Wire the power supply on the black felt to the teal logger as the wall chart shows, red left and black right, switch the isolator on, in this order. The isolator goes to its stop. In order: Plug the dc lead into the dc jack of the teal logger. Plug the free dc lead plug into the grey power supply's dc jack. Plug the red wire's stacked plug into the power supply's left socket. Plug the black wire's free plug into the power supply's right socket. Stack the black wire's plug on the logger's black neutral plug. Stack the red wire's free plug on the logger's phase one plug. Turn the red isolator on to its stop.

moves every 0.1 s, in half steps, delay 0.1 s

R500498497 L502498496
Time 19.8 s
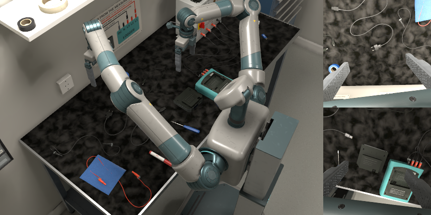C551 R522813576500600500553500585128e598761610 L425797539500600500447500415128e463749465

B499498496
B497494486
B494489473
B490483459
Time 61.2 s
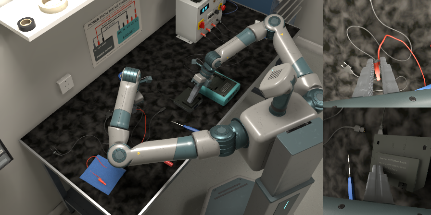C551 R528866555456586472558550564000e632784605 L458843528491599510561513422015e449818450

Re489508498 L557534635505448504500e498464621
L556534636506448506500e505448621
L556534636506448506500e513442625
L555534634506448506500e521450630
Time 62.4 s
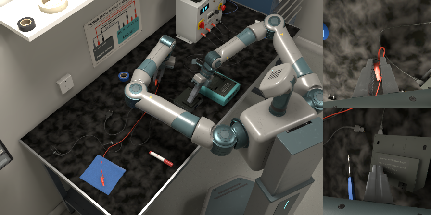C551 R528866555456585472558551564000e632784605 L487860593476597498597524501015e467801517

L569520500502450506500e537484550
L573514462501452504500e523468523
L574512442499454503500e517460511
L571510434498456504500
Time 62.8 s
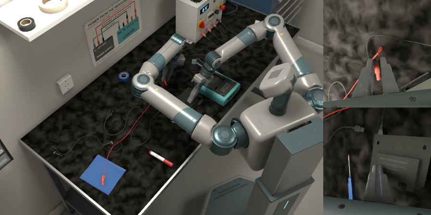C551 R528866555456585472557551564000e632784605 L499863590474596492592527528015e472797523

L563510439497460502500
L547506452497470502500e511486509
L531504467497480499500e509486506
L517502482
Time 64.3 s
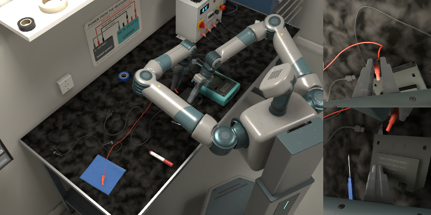C551 R528866555456585472557551564000e632784605 L508869580475596485583529547015e473795523

L491546487
L497532488
L504516488
L510506486
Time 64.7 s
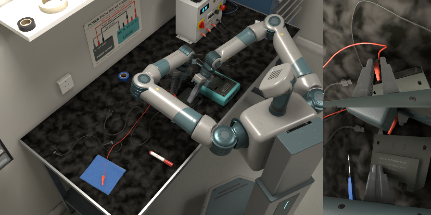C551 R528866555456585472557551564000e632784605 L507875578475596486583529549015e471798522

L512502490
L512500492
L511500498
L507500500499498503500
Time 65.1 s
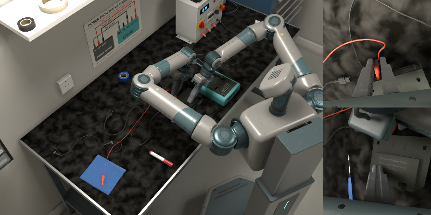C551 R528866555456585472557551564000e632784605 L508875577475596486583529548015e471798522

L502500499492486510500
L498500494486472519500e542478546
L493500490477456530500e570452566
L491498487473448535500e583450575
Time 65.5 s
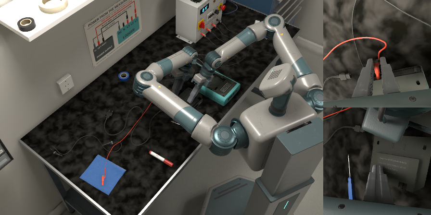C551 R528866555456586472558550564000e632784605 L508876576469592475573540555015e477795528

L494498487477458527500e566466557
L498498489488474515500e535490532
L503498493497488507500
hold
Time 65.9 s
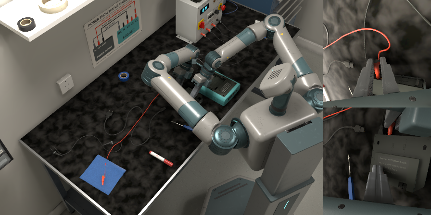C551 R528866555456585472557551564000e632784605 L507875574464584460556554562015e485791535

hold
L503500498
hold
hold
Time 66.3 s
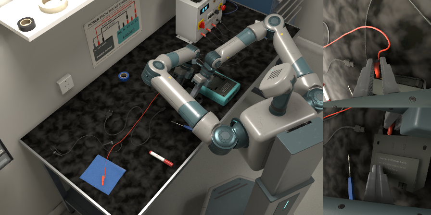C551 R528866555456585472557551564000e632784605 L507875574463584460556555563015e485791535

L507500493
L516500487
L521500484
L521500484
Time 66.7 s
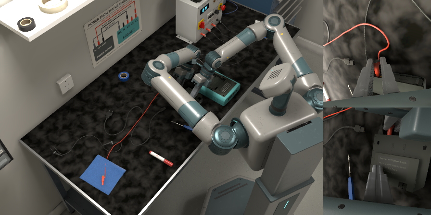C551 R528866555456585472557551564000e632784605 L508875573463584460555555563015e485791535

L519500485
hold
hold
hold
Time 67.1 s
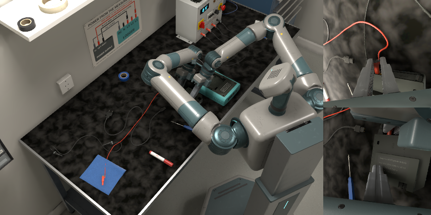C551 R528866555457586472558551564000e632783605 L509875572462584461555555563015e485790535

L507500496
L500500500
L498500501
hold
hold
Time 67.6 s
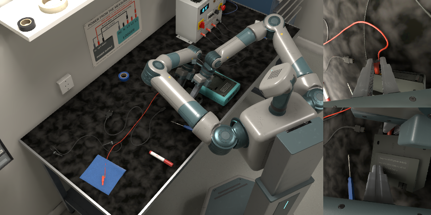C551 R528866555456585472557550564000e632784605 L509875572463584460555555563015e485791535

hold
L499500503
hold
L498500504
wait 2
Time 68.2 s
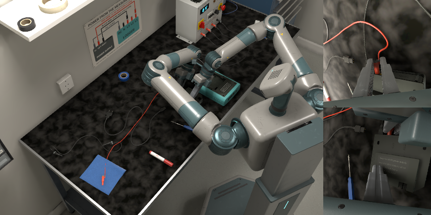C551 R528866555456585472557550565000e632784605 L509876572464584459556555563015e485791535

hold
L500500500500500500500
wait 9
L499498503503500501505
hold
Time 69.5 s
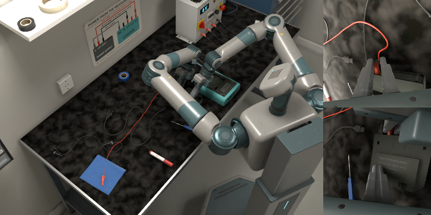C551 R528866555456585472557551564000e632784605 L509876572464584459556555562015e485791535

L501496502503500501510
L502492503502500499504
L504488507500500500496
L505470511e519472507
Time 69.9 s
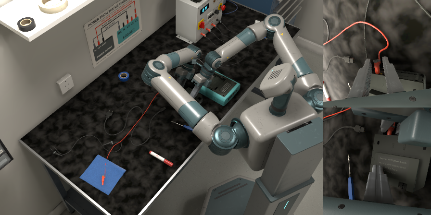C551 R528866555456585472557550564000e632784605 L509875572464584460556554563020e485791535

L505454518502500499500e526452507
L496438527503500498500e522448500
L482430531504502495500e507458488
L459432522507512493500e485464469
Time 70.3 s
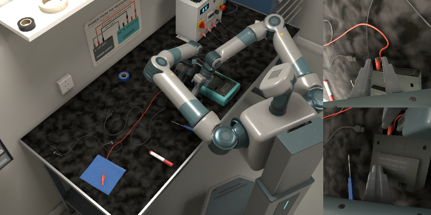C551 R528866555456585472557551564000e632784605 L509867576464584460556554563021e488782535

L440442504509524489503
L419458472511544488500
L408476443511560488503
L400490420510572486500
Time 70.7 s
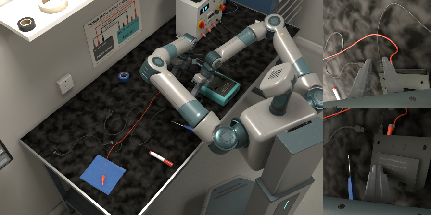C551 R528866555456585472557551564000e632784605 L499858576464588471569547555027e478778522

L398496407507580486503
L399500401505582485500e396522312
L402500399503584483503e408538302
L403502396501584483500e423550292
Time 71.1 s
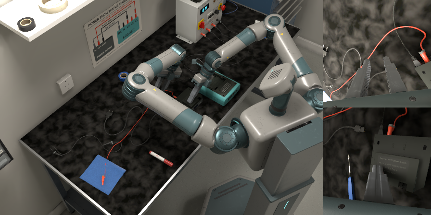C551 R528866555456585472557551564000e632784605 L482857561463593492590538520033e460780491

L403502396498584482500
L405502395496584483500
L405502395495584484505
L405502392493584486500
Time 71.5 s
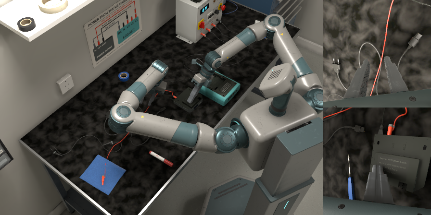C551 R528866555456586472557550565000e632784605 L465857543473596508592528474038e451793456

L405502392491584487503
L407500391490584488500
L406500390488584489503
L406502390486584490500
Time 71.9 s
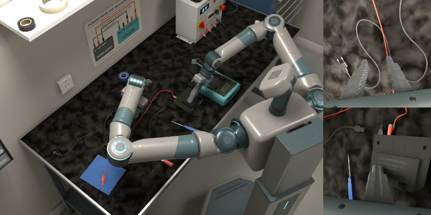C551 R528866555456586472558550565000e632784605 L449858525487598513571519432044e452807431

L410506392485584491500
L418518401484584494500
L427530411483584497505
L440540427483580499500
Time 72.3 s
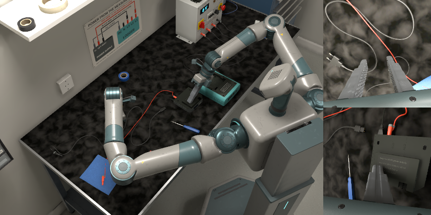C551 R528866555456586472558550565000e632784605 L434860508498600510532510406049e455814421

L453544443484572501500
L467538462487554502500
L478528474489538502500
L488516486
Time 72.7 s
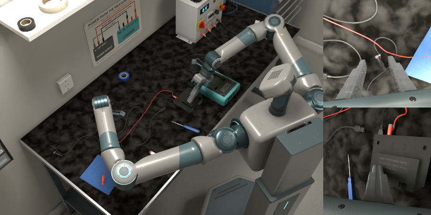C551 R528866555456586472558550565000e632784605 L426867498501600502493502400049e456815419

hold
hold
hold
hold
hold
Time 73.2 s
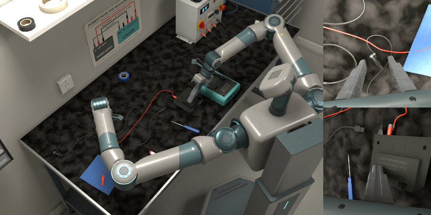C551 R528866555456586472558550564000e632784605 L425868497500600500487500401049e455815419

hold
L501500502
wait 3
L501506502500486500494
L503514505500466500482
L504524509500440500500
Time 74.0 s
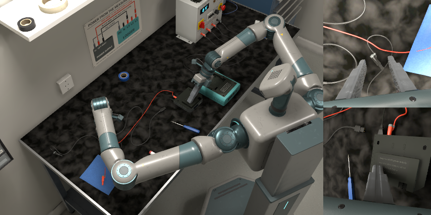C551 R528866555456586472558550564000e632784605 L425869498500600500491500400032e455815420

L505532511502426499496
L504536509502432499500
L503536508502448499500
L502528503501470502500
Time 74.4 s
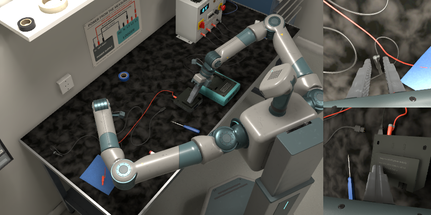C551 R528866555456586472558550564000e632784605 L426873499500600500525500403027e455815420

L501520502
L501512502
L501506502500500500473
hold
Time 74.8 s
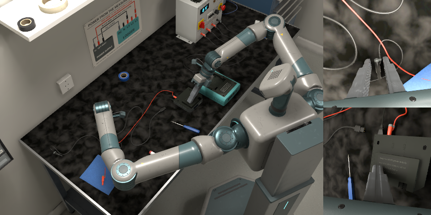C551 R528866555456586472558550564000e632784605 L426878500500600500538500407026e455816420

L502498499
hold
hold
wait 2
L500490500
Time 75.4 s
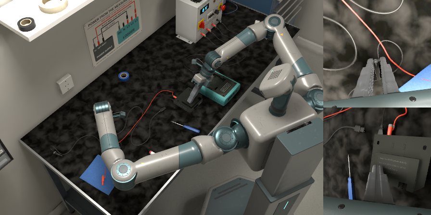C551 R528866555456586472558550564000e632784605 L426878500500600500537500407015e455816420

L501478502
L505454504500496500500
L508430509503492501500
L515402516503484501500
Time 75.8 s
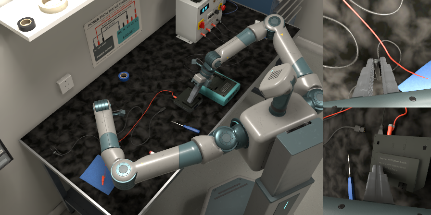C551 R528866555456586472558550564000e632784605 L426872500500600501539501408015e455815420

L523382523504476502500
L530368531504470502500
L535364535504468502500
L539376544505466504500
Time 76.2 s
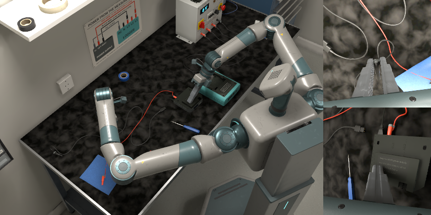C551 R528866555456586472558550564000e632784605 L430851505498600503553504415015e454810425

L544398555505464504500
L552436576505464504500e489448560
L562472594505464504500e489452567
L567502609505464504500
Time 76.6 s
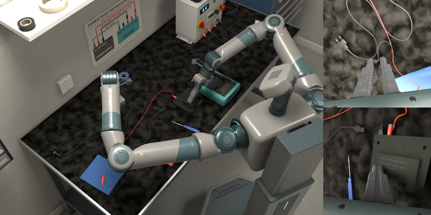C551 R528866555456586472558550564000e632784605 L439838516494600505569508428015e452802435

L573522617505464504500
L574532624505464504500
L575536625506466506500
L575536625506466506500e501464614
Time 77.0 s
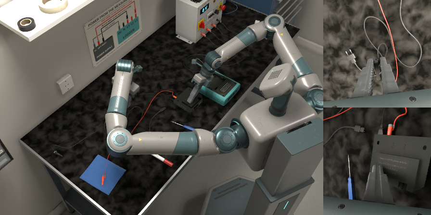C551 R528866555456586472558550564000e632784605 L451842536490599505582511444015e450796451

L575536625506466506500e507464620
L575536625506464506500
L575536625504464507500
L575536625504464507500
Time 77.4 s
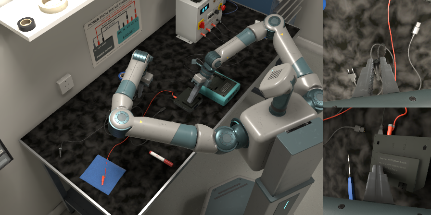C551 R528866555456586472558550564000e632784605 L463848557485599505592516463015e452791472

L574536624504464507500
L576536622504464507500e546486647
L576536622503464508500e556488647
L576534622503466508500
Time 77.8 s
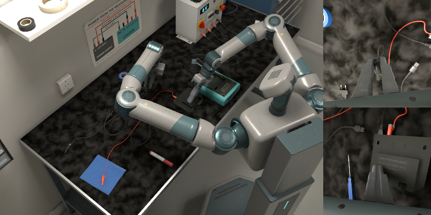C551 R528866555456586472558550564000e632784605 L476854578481598502597520483015e459788497

L575536621503466508500
L575534606503464508500
L577532584503462508500
L576524543500460507500
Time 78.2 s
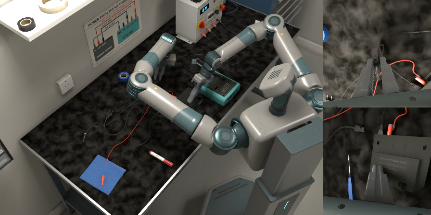C551 R528866555456585472558551564000e632784605 L488860596476597498597524504015e472788519

L574520504500458507500
L575514468500456507500
L575512443499454506500e519488518
L573508436499456506500
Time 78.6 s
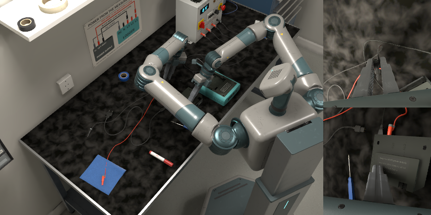C551 R528866555456585472557551564000e632784605 L501863594473596492592528528015e477788526

L566508437496460505500
L551506450497468502500
L536506464497478502500
L520502480
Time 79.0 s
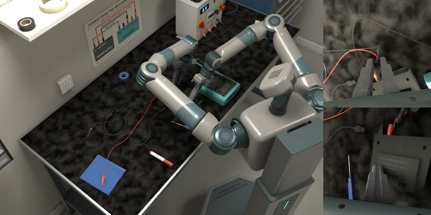C551 R528866555456585472557551564000e632784605 L511864585473595485584531545015e479786528

L509500489498494501500
L502500496
hold
hold
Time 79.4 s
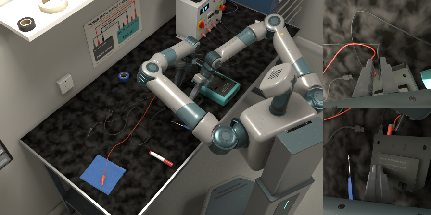C551 R528866555456585472557551564000e632784605 L512865584473595484582532547015e480786528

hold
hold
L499500498
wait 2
L496504498
L496508498
L495514496
L497518495
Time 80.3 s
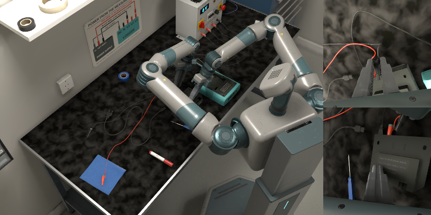C551 R528866555456585472557551564000e632784605 L511866584473595484582532547015e479787528

L496518493
L496518493
L494518494
L494520494501500497500
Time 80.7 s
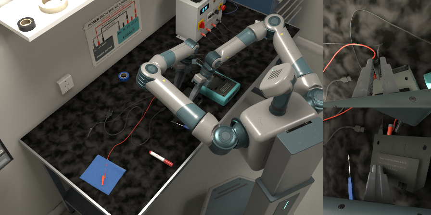C551 R528866555456585472557551564000e632784605 L511869583473595484582531547015e478789528

L495520496
L497518495
L497518495
L496518493
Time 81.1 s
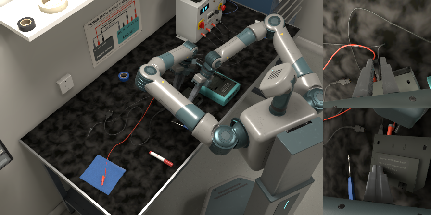C551 R528866555456585472557551564000e632784605 L510872583474595484583530547015e477791527

L496518493
L497516492
L503510491
L508506490
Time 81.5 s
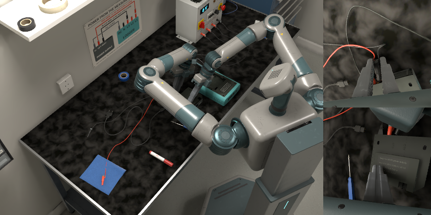C551 R528866555456585472557551564000e632784605 L509875581474595484583530547015e476792526

L511502491
L511500495
L509500499
L506500501498498501500
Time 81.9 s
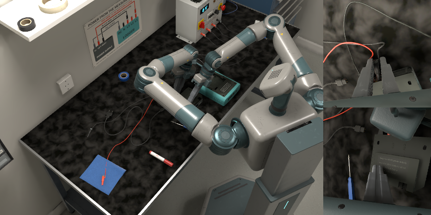C551 R528866555456585472557551564000e632784605 L511875580474595484583530547015e476792527

L501500497494486509500
L496500493489472517500
L492498488482456524500
L490498485477448527500
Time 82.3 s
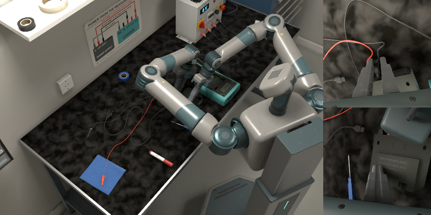C551 R528866555456585472557550564000e632784605 L511876580470593478576537553015e480792531

L493498486481458522500
L497498488
L499498491496490505500
hold
